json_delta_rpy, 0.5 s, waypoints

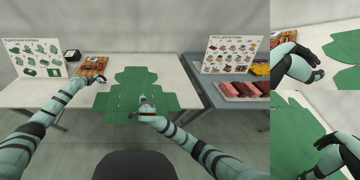R 454 -41 832, 28 -1 -96, 96 -1 28, 70, tips 13 -2 105, 18 81 105, 4 81 105. L 632 228 850, 14 -63 -76, -99 -13 -7, 14, tips 13 -28 103, 18 -54 104, 4 -56 105. Base. Head 0 43. Camera 149 2 1347, 63 0 -78, 0 -100 0

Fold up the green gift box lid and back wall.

{"right": {"position": {"x": -0.4, "y": 0.3, "z": -12.6}, "rotation": {"roll": 0.2, "pitch": 0.1, "yaw": 0.1}, "grip": 0.88, "thumb": {"thumb_x": 0.1, "thumb_y": -0.2, "thumb_z": 0.0}, "index": {"index_x": -0.6, "index_y": -0.2, "index_z": 0.6}, "middle": {"middle_x": 0.0, "middle_y": 0.2, "middle_z": 0.0}}, "left": {"position": {"x": 48.2, "y": -16.8, "z": -20.6}, "rotation": {"roll": -20.2, "pitch": -5.7, "yaw": 5.8}, "grip": 0.11, "thumb": {"thumb_x": -0.1, "thumb_y": 0.4, "thumb_z": 1.2}, "index": {"index_x": 0.0, "index_y": 3.6, "index_z": 0.8}, "middle": {"middle_x": 0.0, "middle_y": 5.1, "middle_z": 0.0}}, "base": {"forward": -0.1, "left": 0.1, "turn_left": 0.0}, "head": {"pan": -0.7, "tilt": 0.0}}
